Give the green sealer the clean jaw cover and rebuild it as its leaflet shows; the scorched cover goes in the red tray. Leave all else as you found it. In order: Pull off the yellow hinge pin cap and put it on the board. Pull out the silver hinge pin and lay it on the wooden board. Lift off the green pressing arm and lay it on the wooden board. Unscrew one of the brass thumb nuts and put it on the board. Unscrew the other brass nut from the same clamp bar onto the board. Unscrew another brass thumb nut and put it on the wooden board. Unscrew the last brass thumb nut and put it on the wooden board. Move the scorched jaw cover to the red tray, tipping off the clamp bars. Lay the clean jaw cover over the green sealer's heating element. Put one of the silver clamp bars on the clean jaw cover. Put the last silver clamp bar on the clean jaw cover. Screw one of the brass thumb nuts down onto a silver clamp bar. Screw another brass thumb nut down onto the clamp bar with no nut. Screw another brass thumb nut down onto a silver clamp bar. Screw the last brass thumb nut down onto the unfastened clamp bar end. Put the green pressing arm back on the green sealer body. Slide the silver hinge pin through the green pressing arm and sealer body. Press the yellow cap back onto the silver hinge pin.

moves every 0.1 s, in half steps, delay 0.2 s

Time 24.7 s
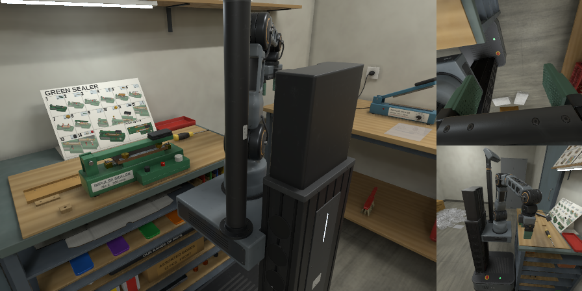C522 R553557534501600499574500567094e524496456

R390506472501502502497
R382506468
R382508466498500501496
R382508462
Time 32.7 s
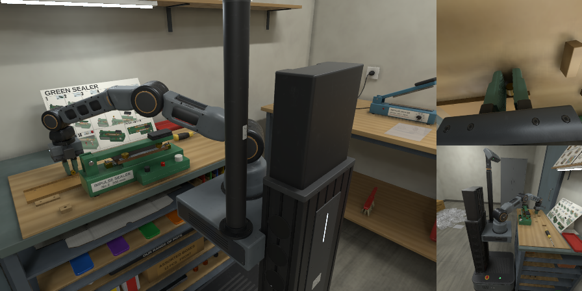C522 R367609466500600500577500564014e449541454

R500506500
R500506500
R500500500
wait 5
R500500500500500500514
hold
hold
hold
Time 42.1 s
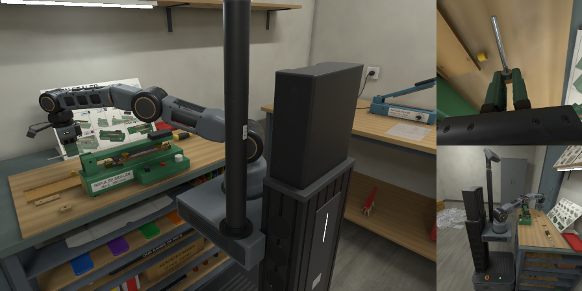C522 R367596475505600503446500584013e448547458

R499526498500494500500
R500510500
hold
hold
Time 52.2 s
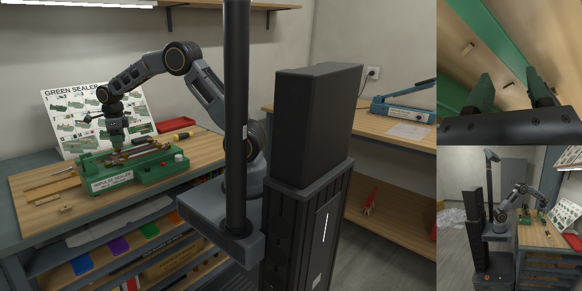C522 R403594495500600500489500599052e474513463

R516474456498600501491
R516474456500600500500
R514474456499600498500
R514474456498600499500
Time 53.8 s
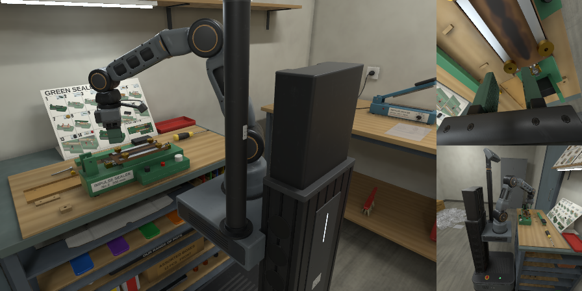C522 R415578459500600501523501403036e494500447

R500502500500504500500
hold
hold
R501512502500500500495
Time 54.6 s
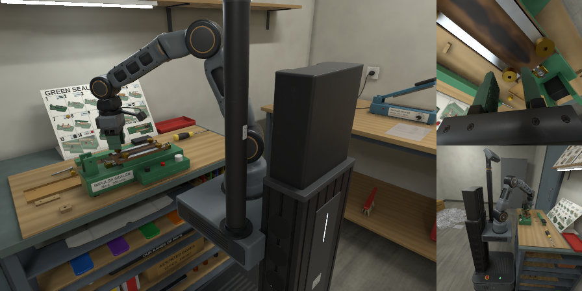C522 R415582459501600501507501400036e492500447

hold
hold
R500500500500500500482
hold
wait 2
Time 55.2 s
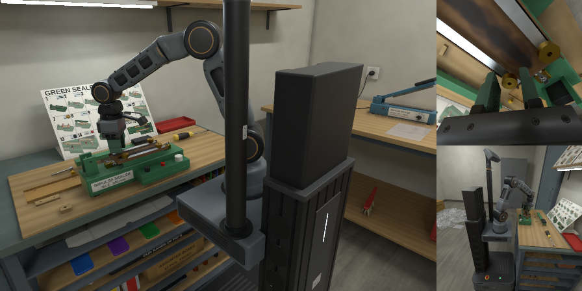C522 R415586459500600501507501400032e491501448

hold
hold
hold
hold
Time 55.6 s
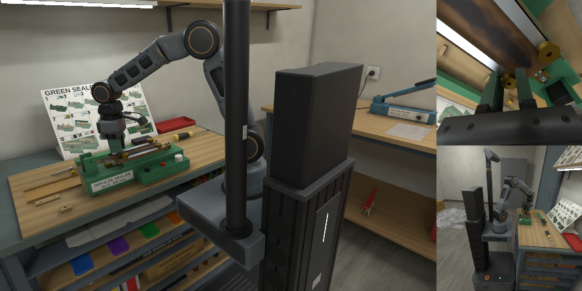C522 R415586459500600501507501400022e491501448

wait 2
R500500500500450500500
R500500500500400500500
R500500500500386500500
R500500500500384500490
R500500500500384500500
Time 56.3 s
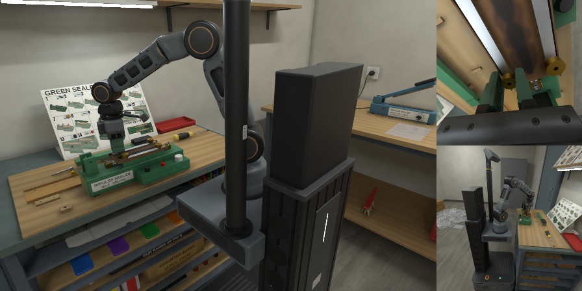C522 R415586459500600501553501415021e491501448

R500500500500384500500
R500500500500384500500
R500500500500382500500
R500500500501382502500
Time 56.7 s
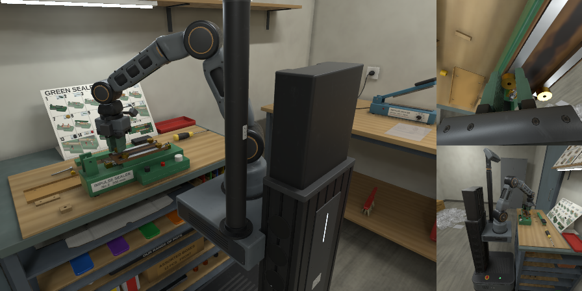C522 R415586459500600500599500488021e491501448

R502500499501384502500
R502500499500384500500
R502500499500384500500
R502500499500384500500
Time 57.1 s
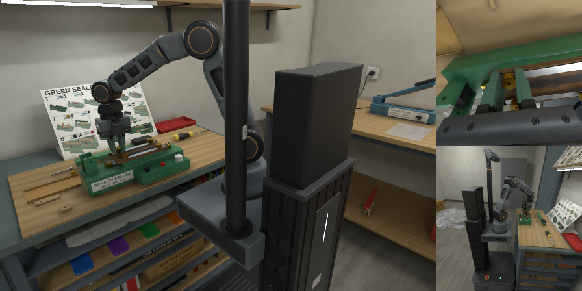C522 R415586459500600500571500571020e491501448

R502500499500384500500
R502500501500382500500
R502500501500382500500
R502500501500384500500
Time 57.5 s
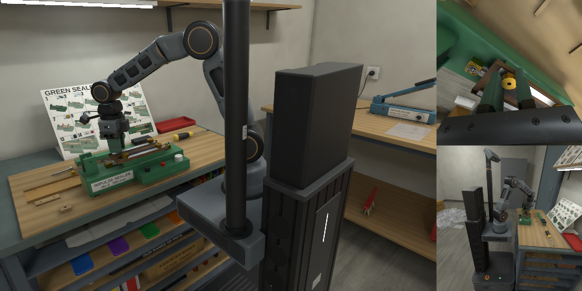C522 R415586459500600500489500599020e491501448

R502500501501384502500
R502500501501384502500
R502500501500384500500
R502500501502384499500
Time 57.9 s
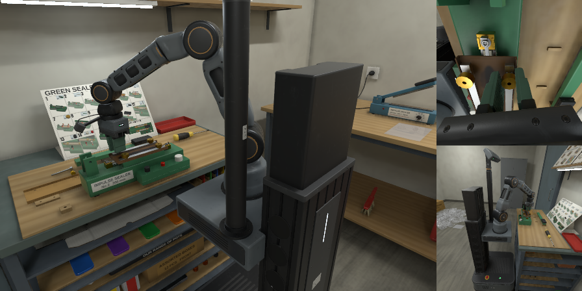C522 R415586459500600500415500553021e491501448

R501500502502382501500
R501500502501382502500
R501500502500384500500
R501500502500384500500
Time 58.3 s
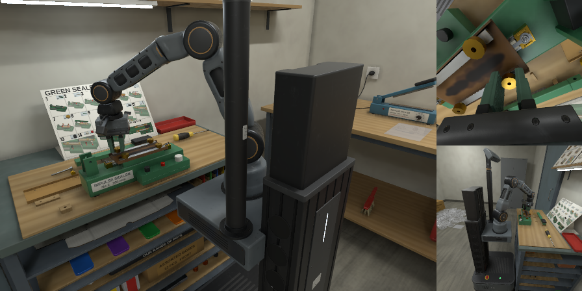C522 R415586459501600500403501478020e491501448

R501500502501392502514
R501500502501434502511
R501500502500478500500
hold
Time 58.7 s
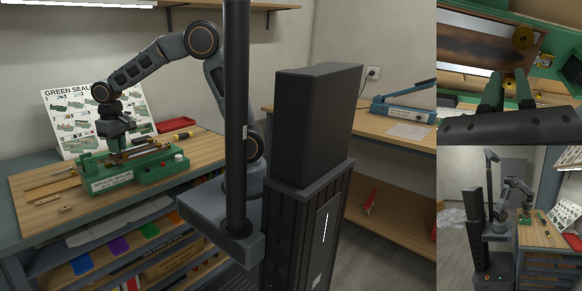C522 R415586459500600501454501411020e491501448

R500500500
hold
R500500500500508500500
R500500500500550500500
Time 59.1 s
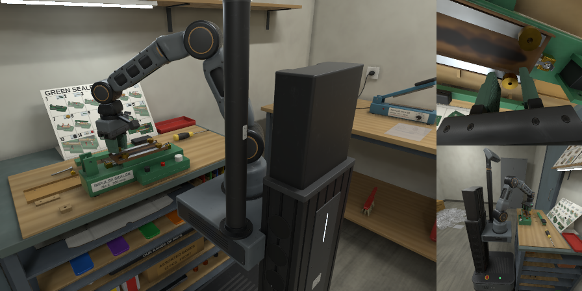C522 R415586459500600500463501407031e491501448

R500500500500594500500
R500500500500612500500
R500500500500616500500
R500500500500616500500
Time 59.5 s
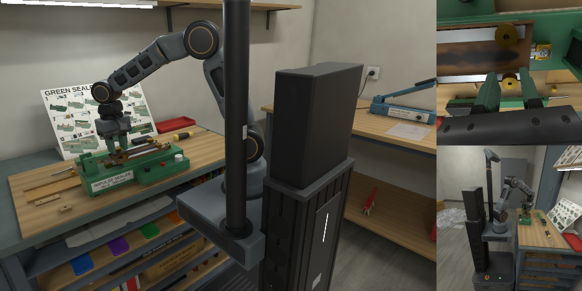C522 R415586459500600501424500435031e491501448

R500500500500616500500
R500500500499616498500
R500500500498616499500
R500500500500618500500
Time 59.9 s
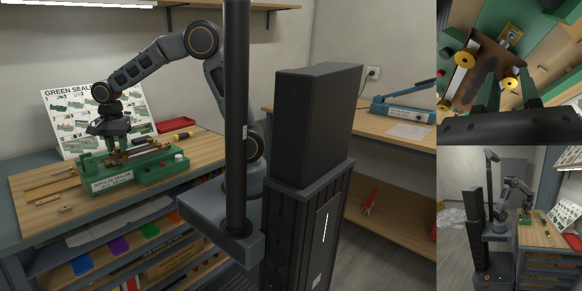C522 R415586459500600501402500518031e491501448

R500500500500618500500
R500500500500616500500
R500500500500616500500
R500500500500616500500
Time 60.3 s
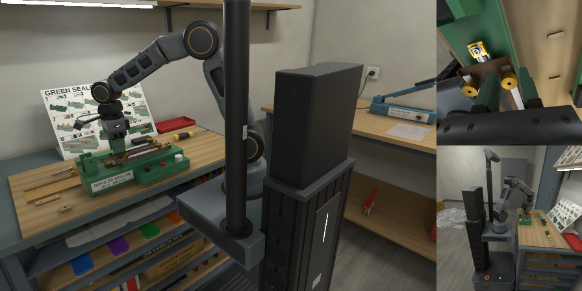C522 R415586459500600500444500583031e491501448

R500500500500616500500
R500500500500616500500
R500498500498616501500
R500500500498616501500
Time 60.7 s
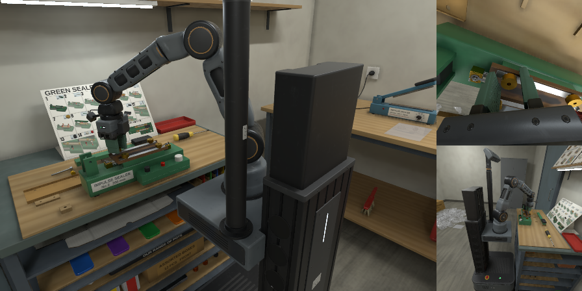C522 R415586459500600500540500592031e491501448

R501500502499608498482
R500500500499566498500
R500500500500522500500
hold
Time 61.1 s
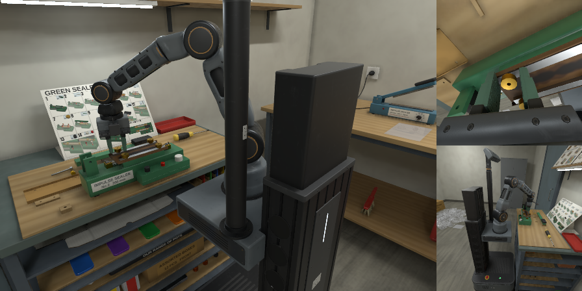C522 R415586459500600500594500533031e491501448

hold
R502500499500500500500
R502500499500492500500
R502500499500450500490
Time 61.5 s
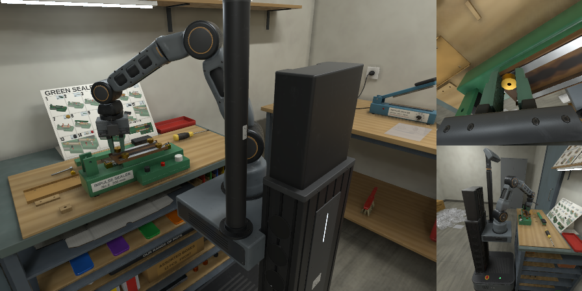C522 R415586459500600500596500530021e491501448

R502500499500406500500
R502500499500386500500
R502500499500382500500
R502500499500382500500
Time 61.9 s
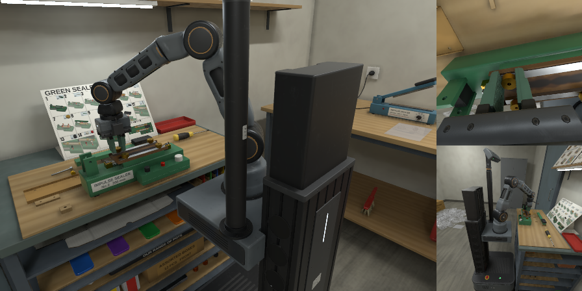C522 R415586459500600500571500570021e491501448

R502500499500382500500
R502500501500382500500
R502500501500382500500
R502500501500384500500
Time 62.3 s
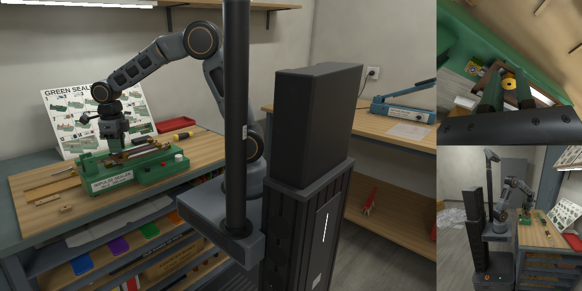C522 R415586459501600500489500599021e491501448

R502500501500384500500
R502500501500382500500
R502500501500382500500
R501500502500382500500
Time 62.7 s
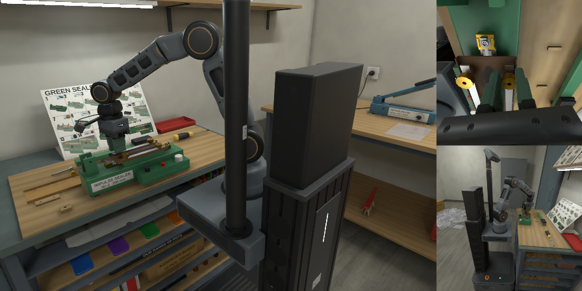C522 R415586459501600500422500563021e491501448

R501500502500382500500
R501500502500382500500
R501500502500382500500
R501500502500382500500
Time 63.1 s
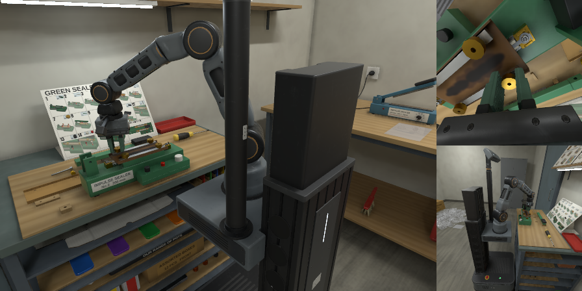C522 R415586459501600501405501467021e491501448

R501500502500392500515
R501500502500434500510
R501500502500478500500
hold
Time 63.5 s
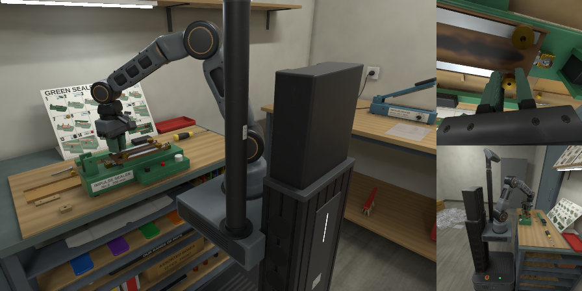C522 R415586459501600501454501411021e491501448

hold
hold
hold
hold
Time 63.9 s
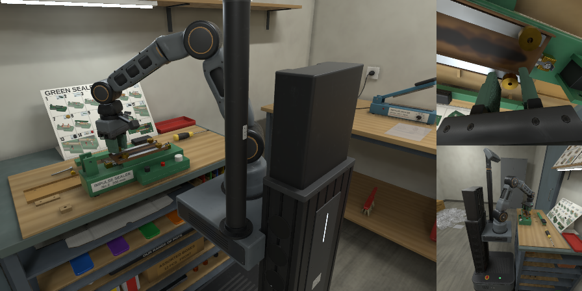C522 R415586459501600501463501407031e491501448

R500500500500550500500
R500500500500598500500
R500500500500614500500
R500500500500616500500
R500500500500618500500
